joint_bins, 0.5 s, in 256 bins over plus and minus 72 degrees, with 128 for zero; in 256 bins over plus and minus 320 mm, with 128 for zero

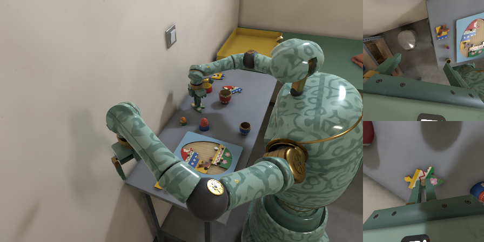R joints 95 39 -88 78 -129 101 129, 610 -260 28, 1 -1 -100, -85 52 -1, 12. L joints 151 57 -119 86 -113 129 130, 520 398 309, 1 -1 -100, -48 -88 1, 110. Torso joints 199. Base. Camera 150 748 939, 36 -63 -68, -90 -43 -8

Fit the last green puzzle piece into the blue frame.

141 129 127 136 130 142 124 0 128 128 128 128 128 128 128 255 128 128 128 128
